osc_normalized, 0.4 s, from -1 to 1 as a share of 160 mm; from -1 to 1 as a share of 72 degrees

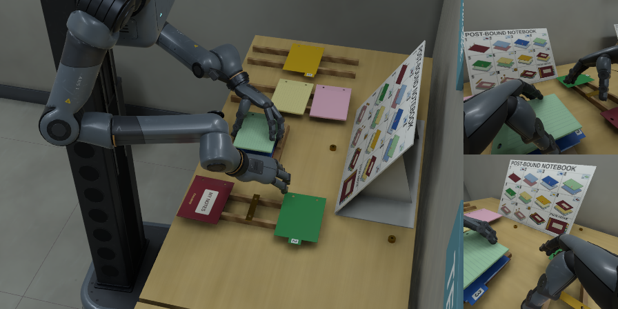R 383 -185 64, -9 47 -88, 99 9 -5, 96, tips 17 -12 122, 29 104 124, 6 106 125, -18 106 121. L 346 -28 65, 5 -56 -83, -98 11 -13, 96, tips 17 12 122, 28 -95 126, 6 -107 124, -18 -106 121. Base. Camera 552 -1443 1288, -14 73 -67, 98 17 -2

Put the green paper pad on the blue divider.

[0.000, 0.000, 0.000, 0.000, 0.000, 0.000, -1.00, 0.000, 0.000, 0.000, 0.000, 0.000, 0.000, 0.000, 0.000, 0.000, 0.000, 0.000, 0.000, -0.008, 0.010, -0.021, 0.000, 0.000, -0.007, -0.71, 0.000, 0.000, 0.000, 0.000, 0.000, 0.000, 0.000, 0.000, 0.000, 0.000, 0.000, 0.000, 0.000, 0.000, 0.000]
